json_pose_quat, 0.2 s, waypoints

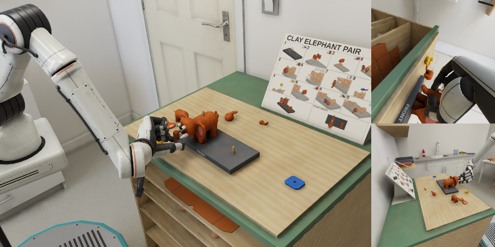R 519 -281 80, 93 12 -36, -12 99 1, 3, tips 24 48 154, 26 80 157, 9 64 88, -14 60 80, -31 59 73. Base. Camera 111 -1172 730, 38 77 -52, 86 -50 -11
{"arm": {"position": [0.519, -0.281, 0.080], "rotation": [0.565, -0.049, 0.823, 0.037], "gripper": 0.003, "thumb": [0.024, 0.048, 0.154], "index": [0.026, 0.080, 0.157], "middle": [0.009, 0.064, 0.088], "ring": [-0.014, 0.060, 0.080], "little": [-0.031, 0.059, 0.073]}, "base": [0.000, 0.000, 0.000]}

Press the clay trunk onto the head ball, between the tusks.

{"arm": {"position": [0.520, -0.280, 0.080], "rotation": [0.564, -0.050, 0.823, 0.038], "gripper": 0.000, "thumb": [0.026, 0.059, 0.150], "index": [0.028, 0.071, 0.152], "ring": [-0.015, 0.060, 0.080], "little": [-0.030, 0.059, 0.073]}}
